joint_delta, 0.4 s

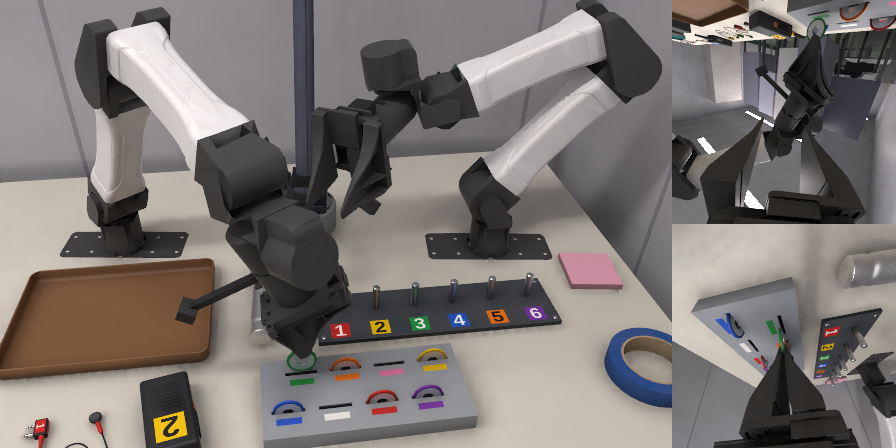R joints 43 27 83 55 68 -53, 355 13 67, -7 43 -90, -99 -14 1, 2. L joints 84 -40 154 -13 141 3, 220 45 187, 84 -53 -12, 54 84 9, 51. Camera 878 66 627, -81 -2 -58, -2 100 -1

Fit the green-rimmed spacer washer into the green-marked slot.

R503505504496505504498
